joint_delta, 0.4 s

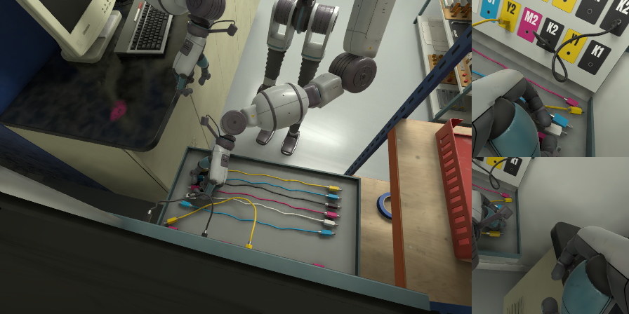R joints 67 52 -81 132 27 -94 92, 530 -160 963, 0 -3 -100, 96 -27 1, 17, tips 24 32 133, 25 84 136, 9 54 93. L joints 34 11 -45 81 -32 -49 131, 804 -28 817, 66 -51 -56, -64 -77 -5, 6, tips 25 -39 133, 27 -77 136, 9 -54 93. Torso joints 554. Base. Camera 947 270 1539, -38 -28 -88, -48 88 -7

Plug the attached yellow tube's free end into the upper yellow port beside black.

R500500500500500500500501t500500500i500500500m500500500 L554487506410518549505500t498500501i500500500m500500500 B500500500
